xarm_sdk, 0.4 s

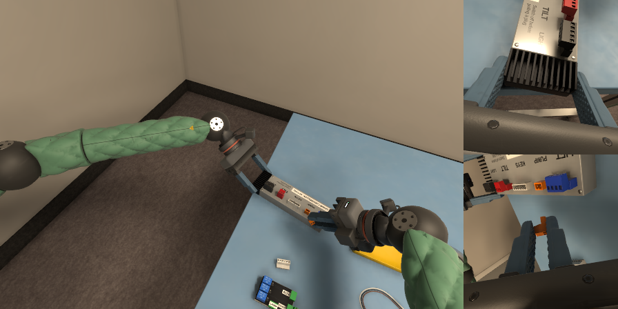R 685 -640 77, 31 64 -71, -26 -66 -71, 14. L 807 -485 19, -31 -76 -57, -93 37 0, 70. Camera 344 -508 637, 65 16 -74, 26 -97 2
right.set_servo_cartesian([684.6, -639.8, 76.7, -135.0, -2.1, -24.1])
right.set_gripper_position(108)
left.set_servo_cartesian([807.1, -485.3, 18.7, 179.7, -55.0, -111.7])
left.set_gripper_position(539)

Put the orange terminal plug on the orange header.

right.set_servo_cartesian([701.3, -638.7, 84.8, -142.6, 21.4, -50.2])
right.set_gripper_position(0)
left.set_servo_cartesian([807.1, -485.1, 19.0, 179.4, -55.2, -111.5])
left.set_gripper_position(461)
